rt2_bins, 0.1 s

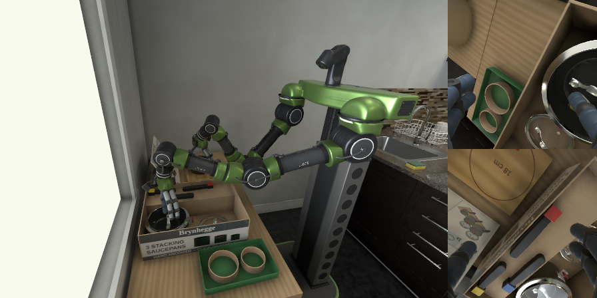R 591 -211 252, 1 -1 -100, -71 70 -1, 110, tips 0 -64 146, 12 63 146, -12 63 147. L 762 122 213, -8 47 -88, 29 -83 -47, 110, tips 0 64 145, 12 -63 146, -12 -63 147. Base. Camera 730 784 768, -24 -88 -40, -97 25 3

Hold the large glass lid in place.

0 128 128 128 128 128 128 32 128 128 128 128 128 128 128 128 128 134 113 125 106 125 129 33 128 128 128 128 128 128 128 128 128 128 128 128
